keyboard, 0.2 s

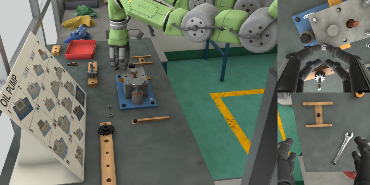R -19 495 1274, 0 100 0, -99 0 -13, 126, tips 18 -74 147, 18 74 146, -18 74 147, -18 -75 147. L -78 514 1001, 0 100 0, -21 0 -98, 9, tips 18 12 147, 18 -13 147, -18 -12 147, -18 12 147. Base. Camera 606, -1 54 84, 100 2 0

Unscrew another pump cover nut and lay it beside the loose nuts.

L> d4 f1 w6 e25 x9 thumb 0 -6 0 index 0 5 0 middle 0 6 0 ring 0 -6 0
